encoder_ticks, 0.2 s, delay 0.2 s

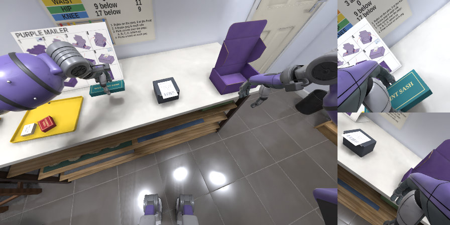R joints 41 65 -7 118 67 -77 9, 458 -320 142, -8 -3 -100, 94 34 -9, 44, tips 15 17 124, 21 76 126, 4 76 125, -13 77 122. L joints 83 60 -61 109 43 -76 62, 553 283 121, 0 0 -100, -97 -25 0, 53, tips 15 -12 125, 24 -80 126, 6 -80 126, -10 -43 56. Torso joints 426. Base. Head 0 56. Camera 159 0 490, 56 0 -83, 0 -100 0
2512,2791,1974,3388,2809,1171,2153,44,15,17,124,21,76,126,4,76,125,-13,77,122,2997,2733,1353,3290,2533,1185,2749,53,15,-12,125,24,-80,126,6,-80,126,-10,-43,56,426,0,0,2048,2048,2685

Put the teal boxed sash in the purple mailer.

2511,2791,1975,3389,2810,1172,2153,45,15,18,125,22,76,126,4,76,126,-13,77,122,3024,2568,1302,3369,2455,1004,2907,38,15,-24,124,23,-75,125,6,-73,125,-10,-43,56,426,0,0,2048,2049,2685
